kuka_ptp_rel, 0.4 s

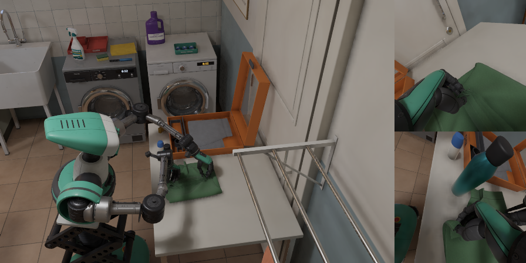R joints 93 2 -89 93 74 -74 24, 383 170 38, -12 -29 -95, 36 88 -31, 3, tips 15 43 123, 21 61 125, 4 62 125, -13 62 121, -28 63 109. L joints 93 64 -91 105 65 -47 51, 583 210 39, -1 -22 -98, -100 7 0, 7, tips 16 -35 123, 21 -57 126, 4 -57 126, -13 -57 122, -29 -60 110. Torso joints 183. Base. Camera 554 -1171 1418, -1 79 -62, 100 0 -1

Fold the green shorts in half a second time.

R: PTP_REL {A1 -0.16, A2 -0.81, A3 -0.09, A4 -0.82, A5 -0.19, A6 0.09, A7 0.01}
R: GRIP(23.6)
R: SET_thumb({thumb_x 0.0, thumb_y -5.7, thumb_z 0.3})
R: SET_index({index_x 0.0, index_y 2.9, index_z 0.7})
R: SET_middle({middle_x -0.1, middle_y 1.7, middle_z 0.4})
R: SET_ring({ring_x 0.0, ring_y 1.2, ring_z 0.0})
R: SET_little({little_x 0.0, little_y 2.8, little_z 0.0})
L: PTP_REL {A1 -0.16, A2 0.62, A3 0.05, A4 0.04, A5 0.35, A6 0.30, A7 -0.68}
L: GRIP(23.4)
L: SET_thumb({thumb_x -0.3, thumb_y 5.8, thumb_z 0.8})
L: SET_index({index_x -0.2, index_y -3.5, index_z -1.3})
L: SET_middle({middle_x -0.2, middle_y -3.0, middle_z -0.4})
L: SET_ring({ring_x 0.0, ring_y -3.3, ring_z -0.1})
L: SET_little({little_x 0.5, little_y -3.8, little_z -0.9})
